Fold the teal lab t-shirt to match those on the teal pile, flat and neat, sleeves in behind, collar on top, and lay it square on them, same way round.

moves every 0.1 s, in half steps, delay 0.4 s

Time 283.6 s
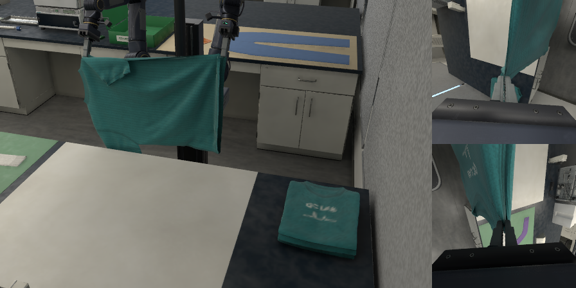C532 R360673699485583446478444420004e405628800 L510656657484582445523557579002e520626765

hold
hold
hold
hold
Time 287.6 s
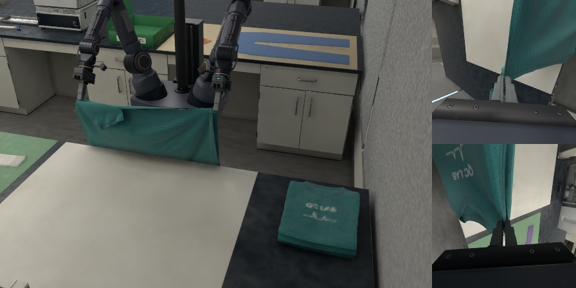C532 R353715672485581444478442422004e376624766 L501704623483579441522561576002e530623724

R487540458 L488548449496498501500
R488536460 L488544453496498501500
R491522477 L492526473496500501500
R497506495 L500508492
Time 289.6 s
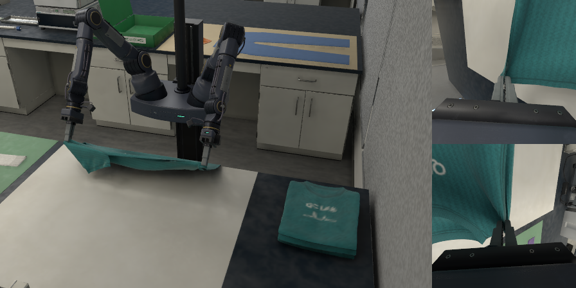C532 R344745638484579441479439424004e363640723 L490740584482573434520568570002e518642676

R490526463 L491534457496500501500
R487528466 L490532459
R489526466 L488528464
R489524466 L492530463496498501500
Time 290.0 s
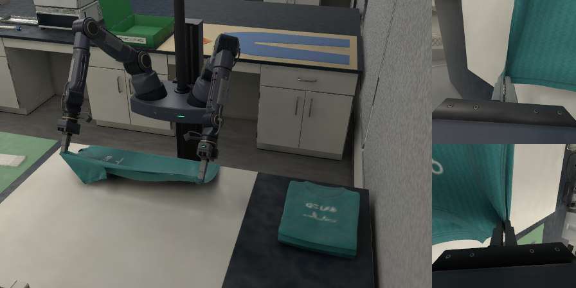C532 R341753629484579441479438424004e361647714 L487749574481571432519570568002e513651667

R492522469498502500500 L493528465
R492520471 L491524467
R492520473496500501500 L494522469498500500500
R491520475 L492522471
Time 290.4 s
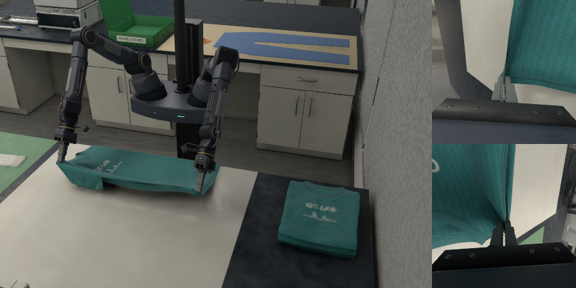C532 R339760621483578440479438424004e358655708 L485756565481570432519571568002e513661660

R493518475 L492520473
R493516475 L493520475496500501500
R493514477 L495518476
R494514479 L495516476
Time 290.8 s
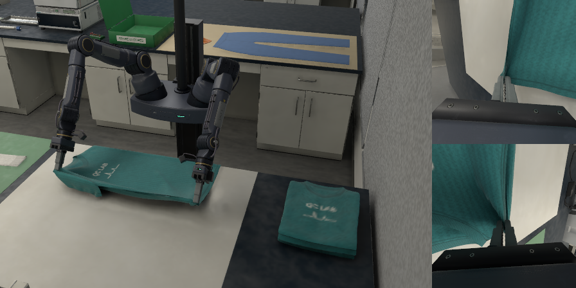C532 R337765613483578439479437425004e355665704 L483763556481569430519572567002e514673654

R494514481 L495514476
R494512481498500500500 L494514479498500500500
R494512483 L494514481
R494512483 L494514481
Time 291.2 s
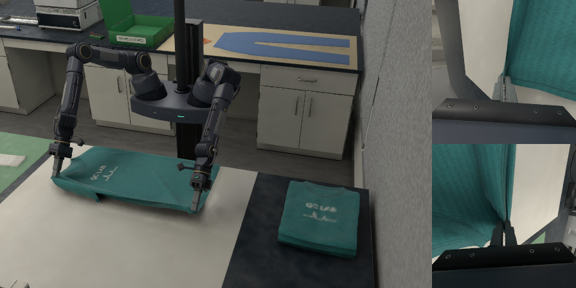C532 R335769607483578439479437425004e352672702 L481768551480568429518573566002e516683652

R494512483 L494512481498500500500
R495510485 L497512484
R496506493 L498506492
L500500498
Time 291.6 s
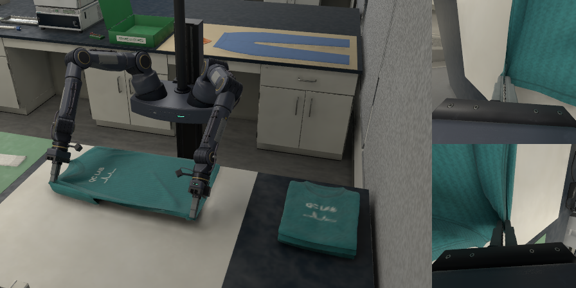C532 R334773603483577439479437425004e351679700 L479771546480568429518574565002e516692650

hold
hold
hold
hold
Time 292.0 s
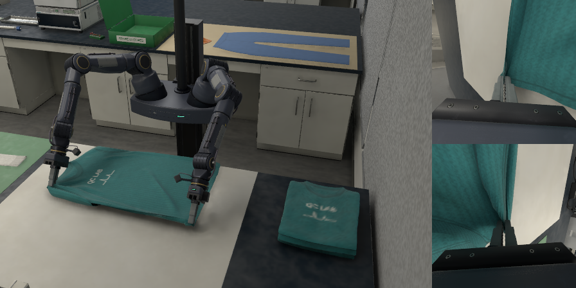C532 R333775600483577439479437426004e350682699 L479774542480567429518574565002e515697649

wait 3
R501498504 L499498496
R501500504 L498500490
R503502505 L497500486
R503502505 L497498486
R501500506 L497498486
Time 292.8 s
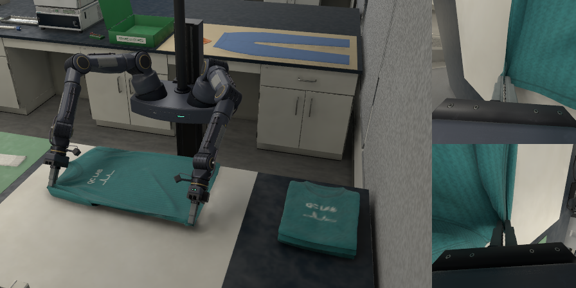C532 R333775600483577439479436426004e350682699 L478773542480567429518574565002e515698649

R501502506 L498498488
L499500494
hold
hold
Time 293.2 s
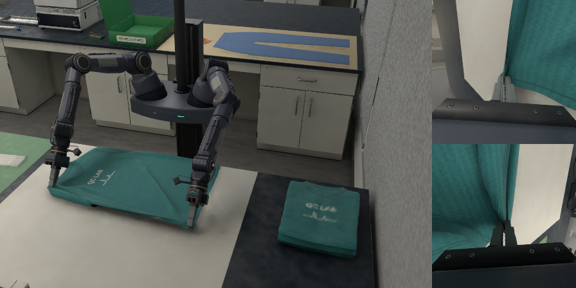C532 R333775601483577439479436426004e350682699 L478774539480568429519574565002e514702649

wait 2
B506500500
B517499500
B530499500
R498502498 B542499500
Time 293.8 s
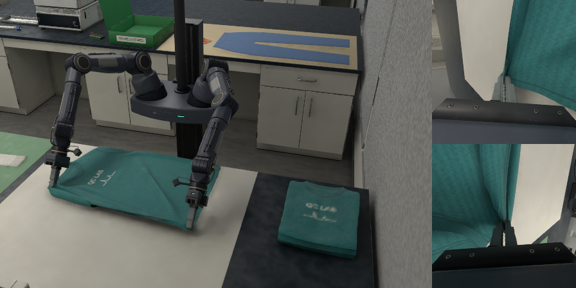C532 R333776601483577439479436426004e351682699 L477774537480567429518574565002e512705649

B550498500
B552498500
B550498500
B545499499
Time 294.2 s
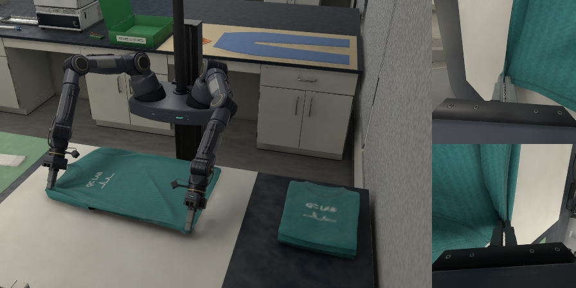C532 R331776593483577439479436426004e347682688 L475774529480567429518574565002e508706637

B535499500
B522499500
hold
hold
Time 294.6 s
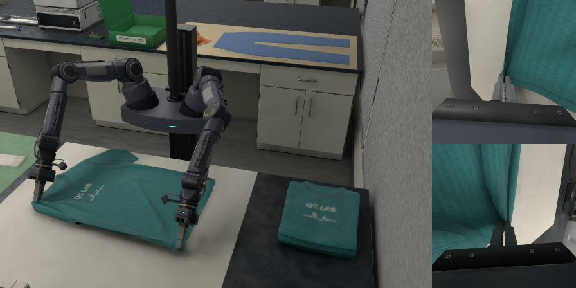C532 R324776574483577439479436426004e342682672 L469774510480567429518574565002e503705622

hold
hold
hold
hold
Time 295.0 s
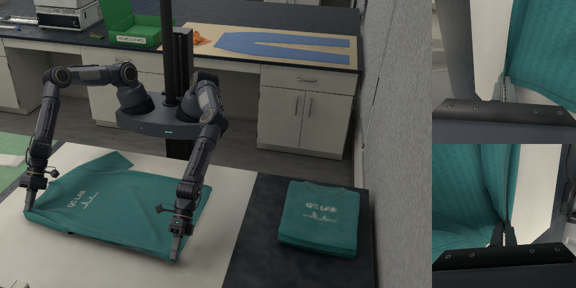C532 R321776565483577439479437426004e339681663 L465774500480568429519574565002e500705612

hold
R500498502500500500516 L501498504500500500518
hold
hold
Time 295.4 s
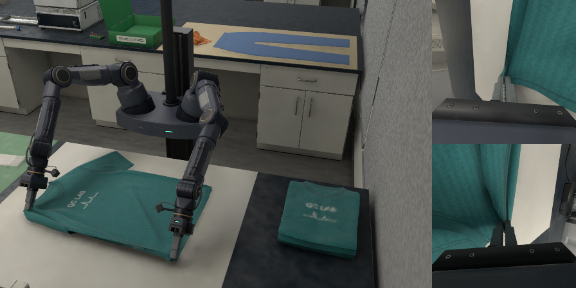C532 R321776565483577439479436426004e339682663 L465774501480567429518574565002e500705612

R501498504
hold
hold
hold
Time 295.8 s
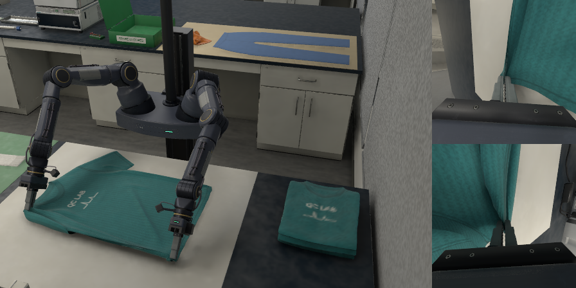C532 R321776565483577439479437426018e338682663 L465774501480568429518574565002e500705612

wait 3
L499496504
hold
L499496504
hold
hold
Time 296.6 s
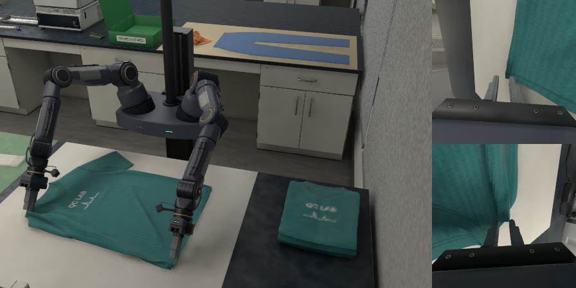C532 R321776565483577439479437426020e339682663 L466774501480568429518574565020e500705612

R502488508 L506486509
R501478516502500500503 L511476516502500500500
R502470522 L517468521
R502470522504500499500 L515468523504498499503
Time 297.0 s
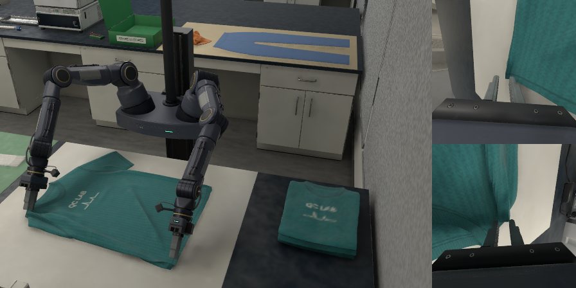C532 R321776565483577439479437426020e339682663 L465774501480568429519574565020e500705612

R505466524506500499500 L517464525506498499500
R508460527508500498500 L518456527510500498504
R508454531510500498500 L525452532514500497500
R509452533514500497503 L528446537517500494500
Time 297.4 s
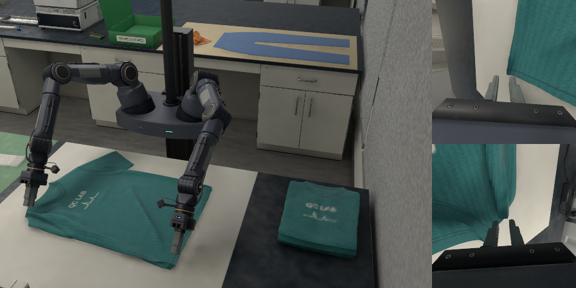C532 R322771568483578440479437425023e338676666 L468770504480568430519573566020e504696613

R510456539515500495500 L528452545519500494500
R513464542517500494503 L523464552522500496505
R515474552519500494500 L525476562525500493500
R516482556519500494503 L525486570525502493500
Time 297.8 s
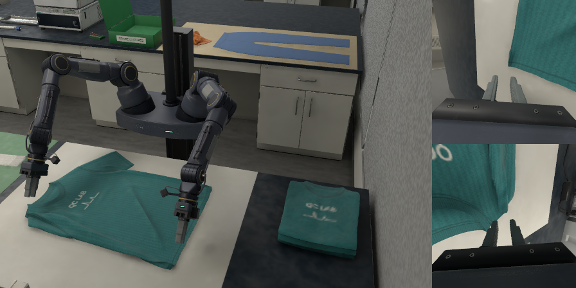C532 R323763574484582445478443421026e337668671 L472760509482574435519567572024e510685616

R517486562521500494500 L524492577525502493500
R520488565522500496503 L525494581525500495506
R518488570522500496500 L526494587527500492500
R519490572523500493503 L526494589527500492503e521470524
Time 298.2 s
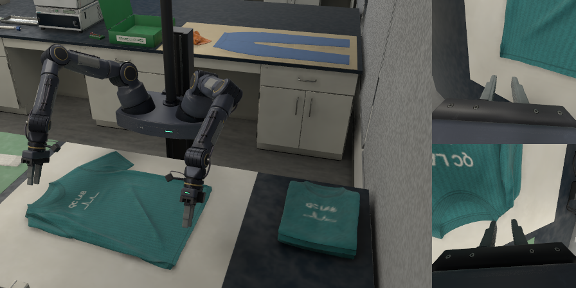C532 R326756583488589456476455414032e336662677 L478754521486584448523554581029e515675620

R518492570521500494500 L524494589527500492500e521474522
R520494567519500494503 L524496585525500495500
R520494567519500494500 L523498583524500495500
R519496563520500496500 L522498579521500494505
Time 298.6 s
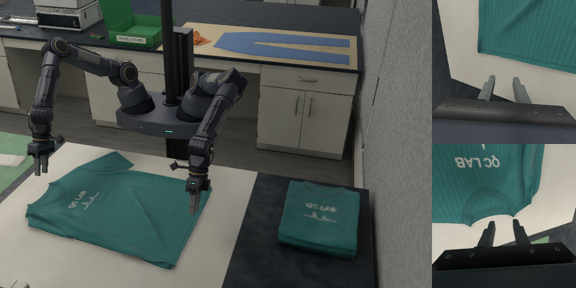C532 R330753597491595470474469408038e336656683 L483752538490593465525536590038e520666626

R516496558518500496500 L521498573521500494500
R515498552515500495504 L518498566520500496500
R514498546513500495500 L516500558516500497500
R513498542512500498500 L515498552513500495503
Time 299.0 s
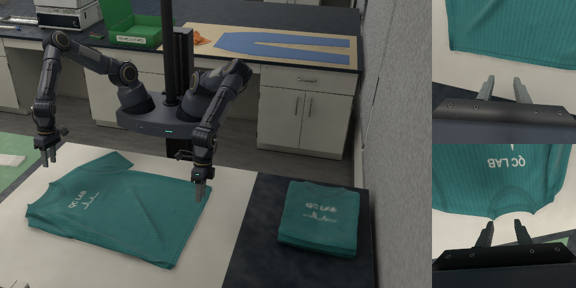C532 R334752611496599484473484405041e337652687 L488752556495598481526519594043e524660631

R510498539510500498500 L514498548511500496500
R509498533507500496500 L511498543510500498500
R506500521 L508498527508500498500
R504500509502500500500
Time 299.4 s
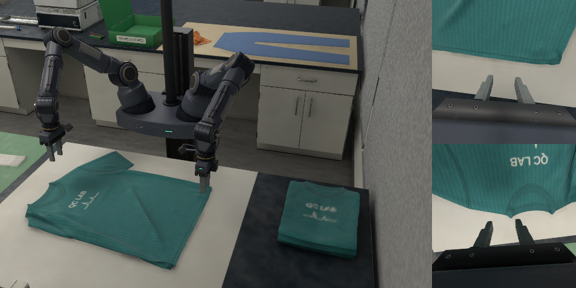C532 R337752621499600495473495404045e337649690 L492752569498600494527507596046e525656635

hold
R500498500
hold
hold
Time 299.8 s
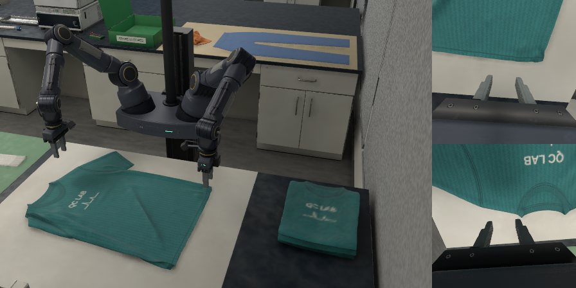C532 R339752627500600499473499404045e337648692 L494751576500600500527500596046e526654637

hold
L500500500
hold
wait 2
R500510502e491512496 L496510511
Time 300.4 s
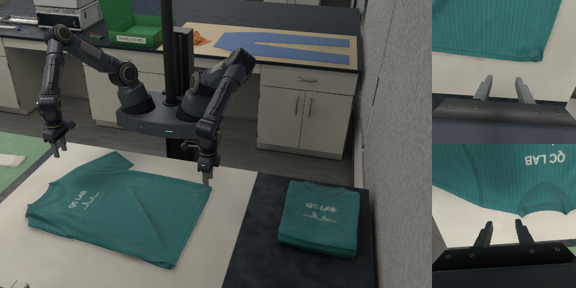C532 R339752627500600500473500404045e338648691 L494752576500600500527500596046e526654636

R502524502 L490524520
R504538501 L483538528
R506548501 L482548532
R505560503 L484560532
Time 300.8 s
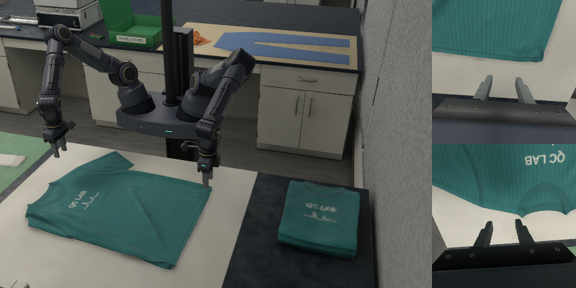C532 R339753627500600500473500404045e337649691 L494753576500600500527500596046e526655636

R505568503 L486566529
R504568501 L489566525e501534477
R504558499 L493558516e500534478
R502546502 L498548511
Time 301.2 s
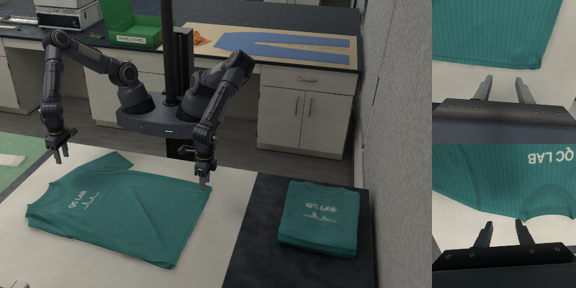C532 R340763627500600500473500404045e335654687 L490763582500600500527500596046e525657634

R502536502 L499536506
R500520502 L499520504
hold
hold
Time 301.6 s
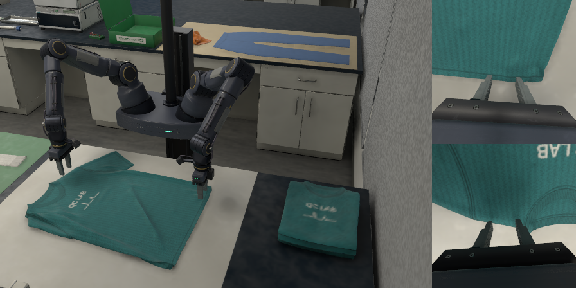C532 R340775627500600500473500404045e334660682 L489775586500600500527500596046e525662631

hold
hold
R500502502 L500502502
R500504502 L500504502
R500506502 L500506502
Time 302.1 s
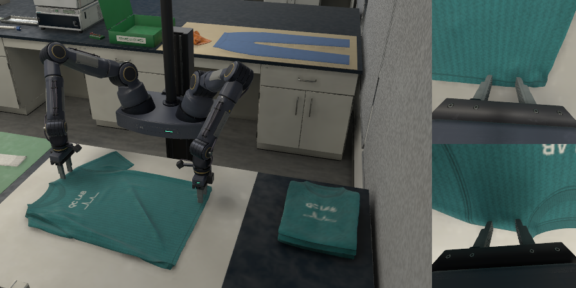C532 R340779627500600500473500404045e333663680 L488779586500600500527500596046e524664629

R500504502 L500504502
R502504502 L500504502
R502504502 L500504502
R500504502 L500506500
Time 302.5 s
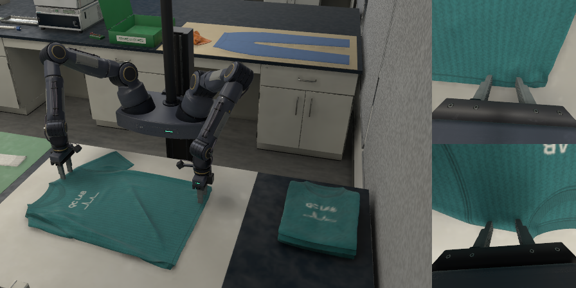C532 R340780627500600500473500404045e333664680 L489780586500600500527500596046e524665628

R500504502 L500504500
R500504502 L500504502
R500504502 L500504502
R500504500 L500504502
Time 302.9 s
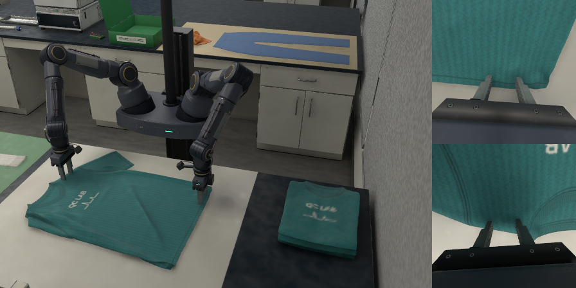C532 R341781627500600500473500404045e333664679 L489781586500600500527500596046e524666628

R500506502 L500506502
hold
L500504502
R500504502
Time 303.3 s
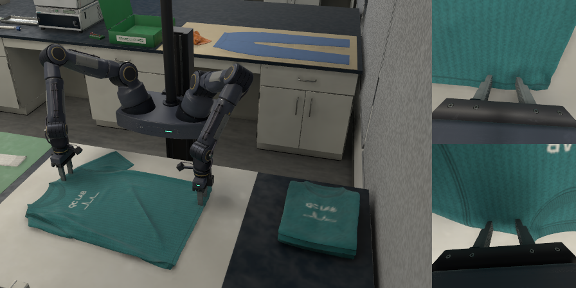C532 R341782627500600500473500404045e333665679 L488782586500600500527500596046e524666627

hold
hold
hold
hold
R500504502500500500496 L500504502500500500494
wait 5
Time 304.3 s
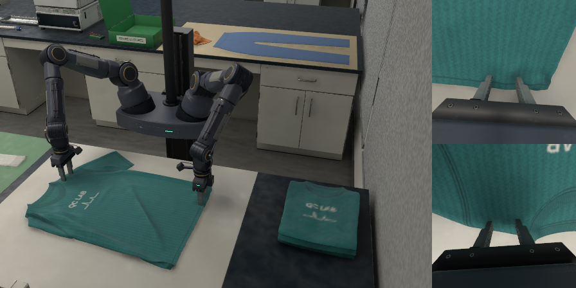C532 R341782627500600500473500404045e333665679 L488782586500600500527500596046e523666627

R500504502500500500494 L500502502500500500495
hold
L501504504
hold
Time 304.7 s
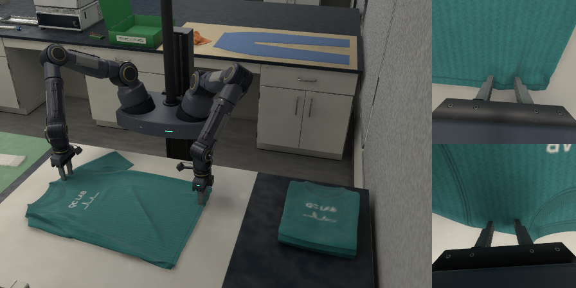C532 R341782627500600500473500404041e333665679 L488782586500600500527500596040e523666627

R500504502500500500495 L500504502500500500495
hold
hold
hold
R501504504500500500495 L501504504500500500495
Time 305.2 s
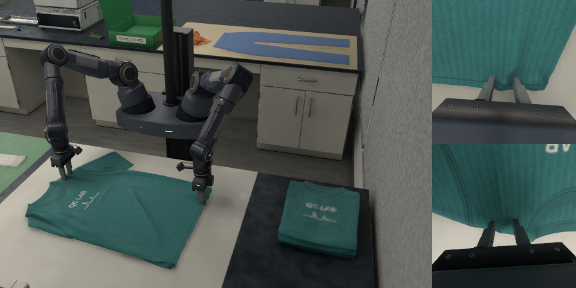C532 R341782626500600500473500404030e333665678 L488782586500600500527500596031e523666627

hold
hold
hold
R499504504502500500495 L500504502500500500495
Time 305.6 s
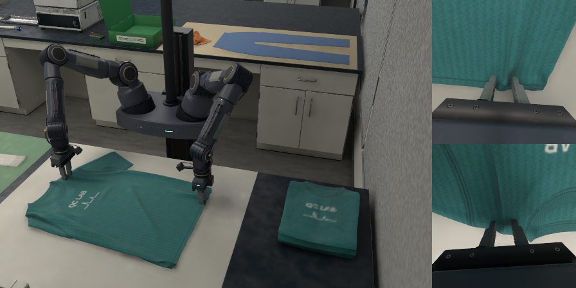C532 R341782626500600499473500404026e333665678 L488782586500600500527500596026e523666627

hold
hold
hold
R500506502500500500495 L503504504500500500494
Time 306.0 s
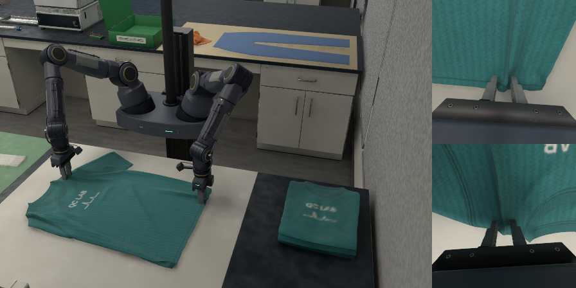C532 R341782627500600500473500404021e333665679 L488782586500600500527500596021e523666627

hold
R501504504
hold
hold
hold
